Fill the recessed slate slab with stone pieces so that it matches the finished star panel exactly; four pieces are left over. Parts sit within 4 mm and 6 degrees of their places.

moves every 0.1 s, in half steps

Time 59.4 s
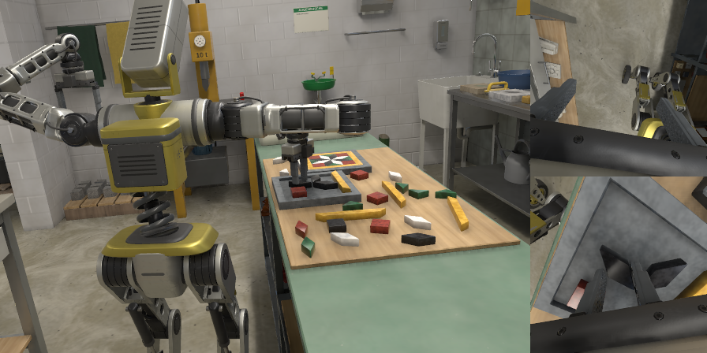C517 R523610590500600500565500576035e555550526 L349546617500600500599500489110e304524572

R510472491502506501500e491508481
R529480480500514500500e489508462
R552486466500522500500e478508442
R576486453500526500500e467508422
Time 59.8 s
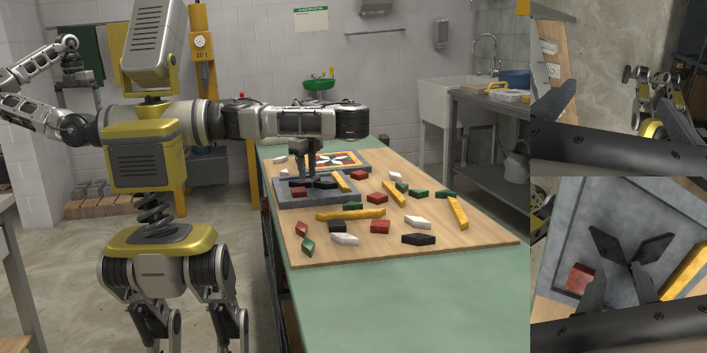C517 R531606585500600500574500568035e552551518 L349546617500600500599500489110e304524572

R589486443500526500500e461506417
R593486439500526500500e458504427
R595488440498528499500e464506444
R594490441498528499500e468504453
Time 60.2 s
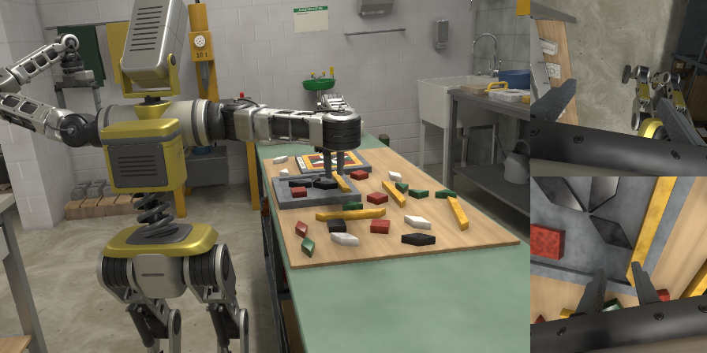C517 R549603574500600500584500554035e544552502 L349546617500600500599500489110e304524572

R592494442500528500500e472502464
R592496441501528498500e478502475
R594498441499526497500e487500485
R594498441498526499500e491500490
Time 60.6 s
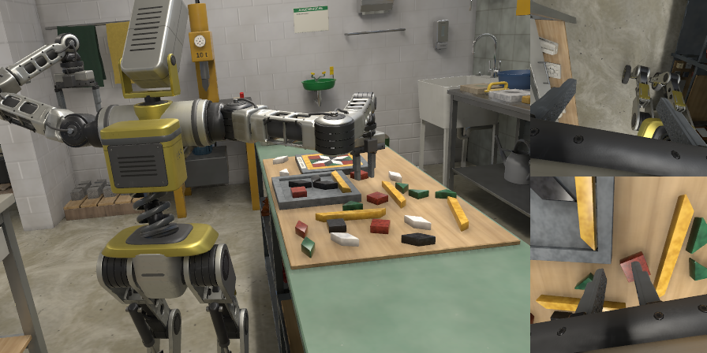C517 R571602560500600500594500533035e539553496 L349546617500600500599500489110e304524572

R593498443500528500500e497498497
R592500441501528498500e503500503
R592504441499526497500e510496511
R593506443499526497500e516496518
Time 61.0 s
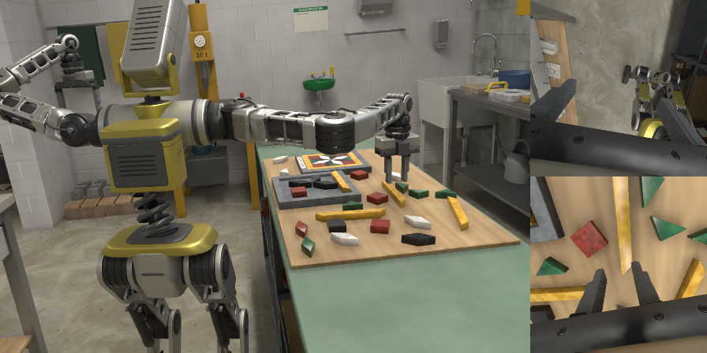C517 R591603547499600500599501514035e539553497 L349546617500600500599500489110e304524572

R593506443499528497500e520500524
R593508443500528500500
R593510443500526500500
R595512444499526497500
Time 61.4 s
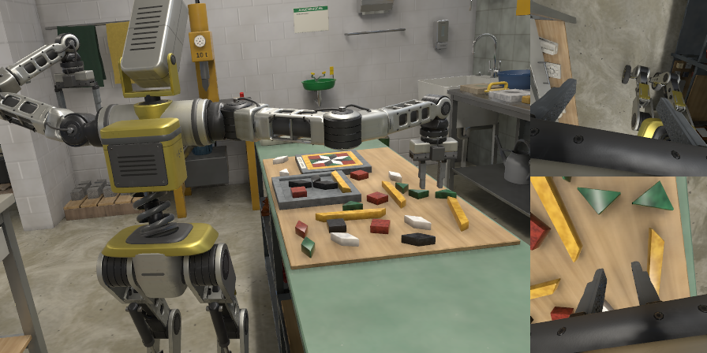C517 R608604537499600501600501496035e545552504 L349546617500600500599500489110e304524572

R583512452497526497500
R562514464499524497500
R537510481499516497500
R516504494
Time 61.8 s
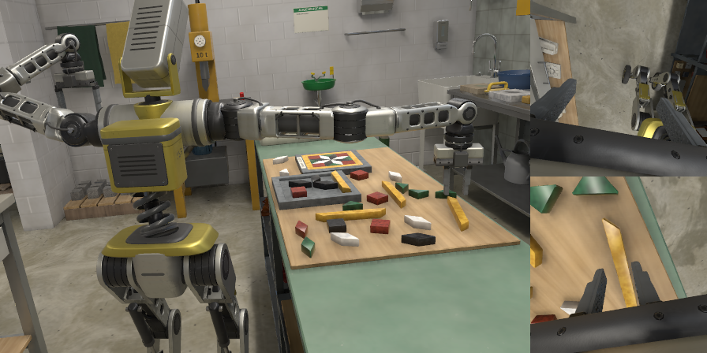C517 R622607528500600501598500479035e551551515 L349546617500600500599500489110e304524572

hold
hold
R500502496
R494520473
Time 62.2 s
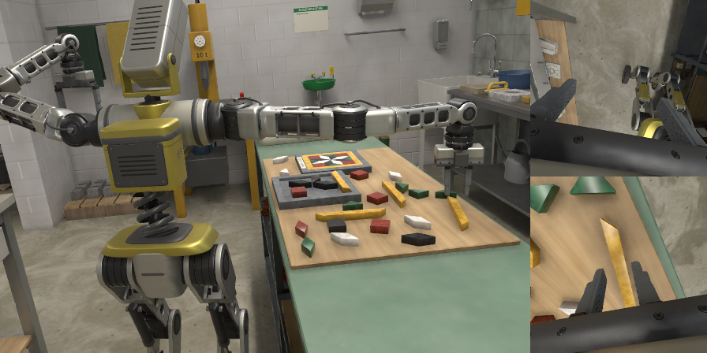C517 R622607528500600500598500479035e551551515 L349546617500600500599500489110e304524572

R490536454e489522475
R493536462500498500500e492520483
R498526486
R500516500
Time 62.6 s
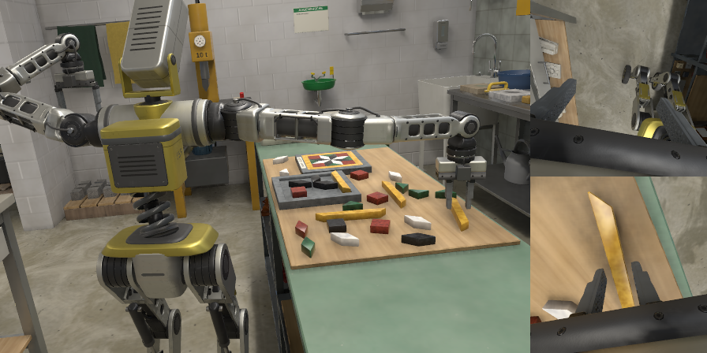C517 R621614521500600500598500480035e549554512 L349546617500600500599500489110e304524572

R499512502
R500508500
hold
hold
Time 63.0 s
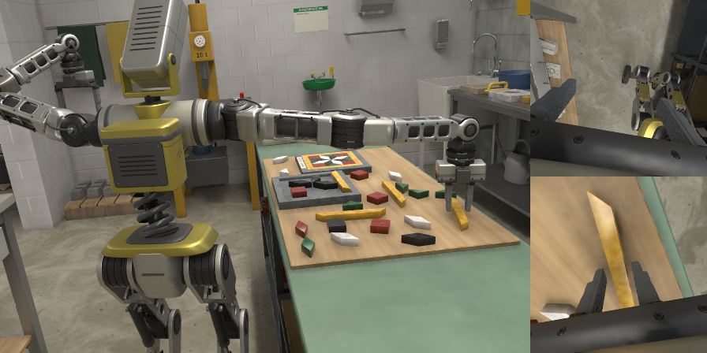C517 R621616521500600500598500480035e549555512 L349546617500600500599500489110e304524572

R500500500500500500477
hold
hold
hold
R500498500
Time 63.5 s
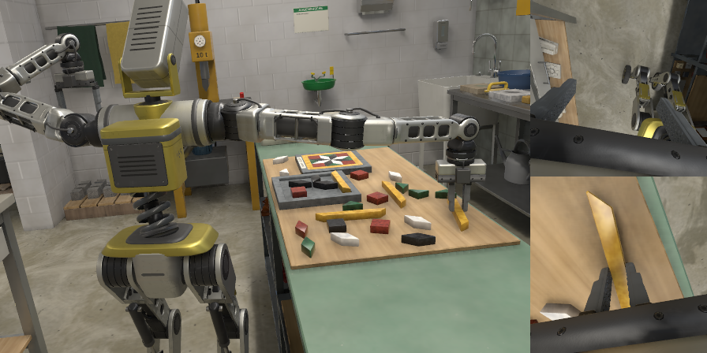C517 R621616521500600500598500480021e549555512 L349546617500600500599500489110e304524572

R500490500
R500476500
R500458500
R497450503500502500500
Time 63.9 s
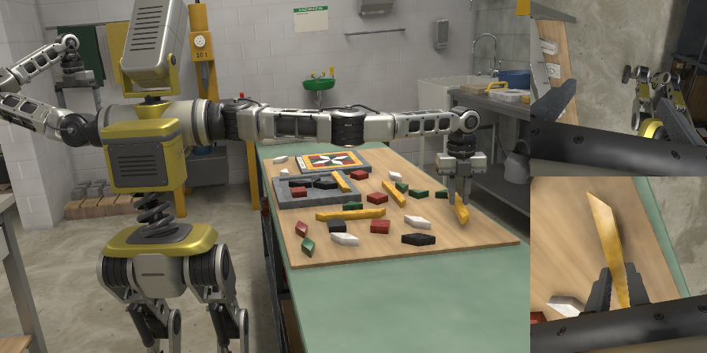C517 R621609521500600500598500479021e549553511 L349546617500600500599500489110e304524572

R485460515500510500500
R469476530500518500500
R448482551500526500500e477506459
R432482568502528501500e473506457
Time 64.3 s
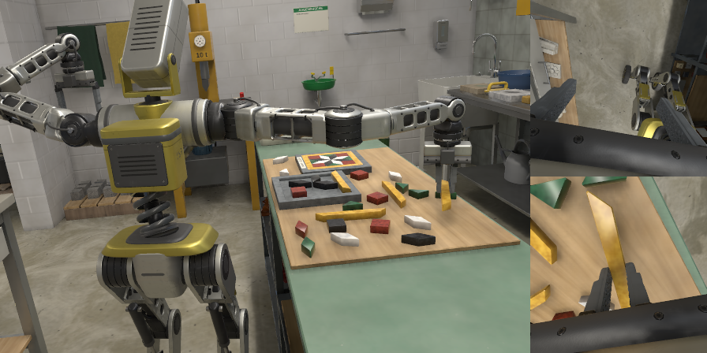C517 R613604529501600500594499465021e546551505 L349546617500600500599500489110e304524572

R424482576502530501500e478502466
R422484577501530503500e481498474
R422486577501530503500e486502483
R422488577499530502500e494504493
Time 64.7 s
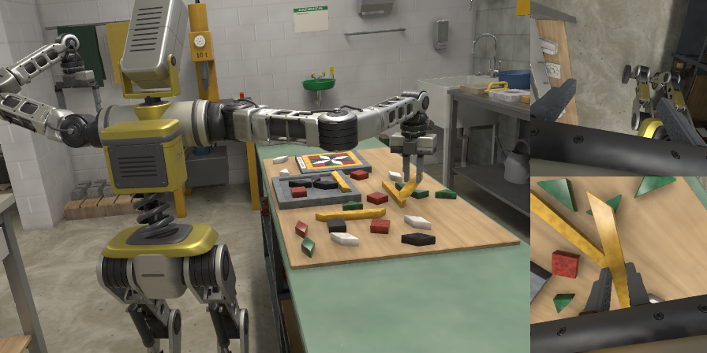C517 R596601545500600500584500446021e541552499 L349546617500600500599500489110e304524572

R424488578500530500500e500500500
R424490578502530501500e503502503
R424490578502530501500e510504513
R424492578501530503500
